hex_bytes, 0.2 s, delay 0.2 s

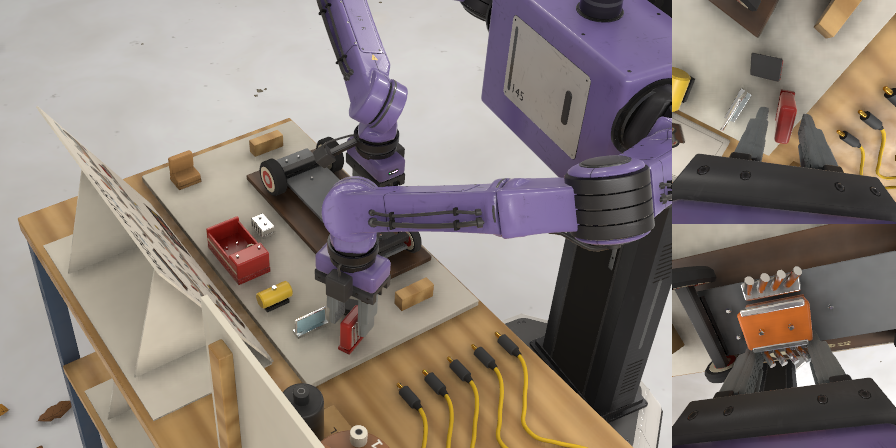R 65 1071 1239, -1 100 0, -54 0 84, 53. L 27 1070 995, 0 100 0, 85 0 -53, 38. Base. Camera 1914, 0 67 75, 100 0 0

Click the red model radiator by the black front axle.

7FA7F78037E48037FF463800800800800800800FEE800800800
